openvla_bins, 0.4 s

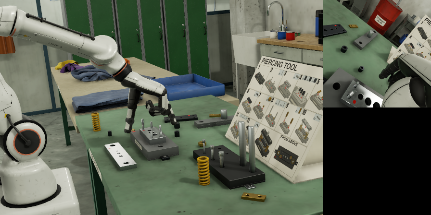R -34 54 1394, 9 97 24, 96 -15 25, 95, tips 21 -13 176, 21 145 177, 8 62 106, -14 57 93, -30 55 84. Base. Camera 469, -9 -97 -24

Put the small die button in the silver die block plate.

124 117 129 128 128 128 137 128 135 128 128 115 128 128 128 128 128 128 128 128 128 128 128 128 128
